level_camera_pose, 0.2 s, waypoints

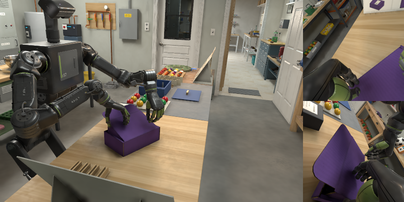R -155 489 1009, 6 99 -10, 84 0 54, 60, tips 15 11 124, 21 90 125, 4 84 125, -12 84 122, -28 85 110. L 7 489 1068, -20 98 8, -61 -18 77, 5, tips 15 -35 124, 21 -54 126, 4 -56 126, -13 -56 122, -27 -62 109. Base. Camera 617, 1 34 94, 100 -3 0
R461622502506599490584500554060t500500500i500500500m500500500r500500500l500500500 L502622517480598508439482577005t500500500i500500500m500500500r500500500l500500500 B500500500

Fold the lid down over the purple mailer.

R460622505504593464588514546072t500493500i501508500m500505500r500505500l500506499 L502622517481598507439482577000t500495500i500504500m500505500r500505500l500504500
